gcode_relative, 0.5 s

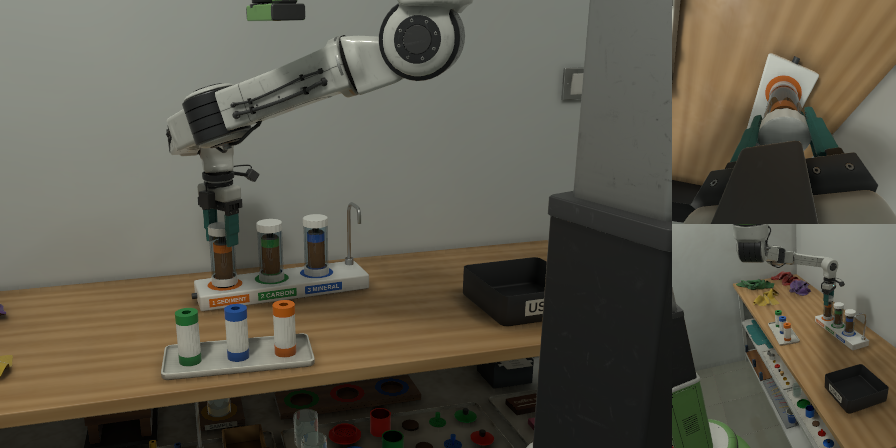R 900 138 152, 0 0 -100, 93 38 0, 58. Base. Camera -515 594 613, 85 -45 -28, -47 -88 -2

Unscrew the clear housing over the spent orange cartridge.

G91 G1 X-0.4 Y0.1 Z0.0 A0.0 B0.0 C0.6 S72.8
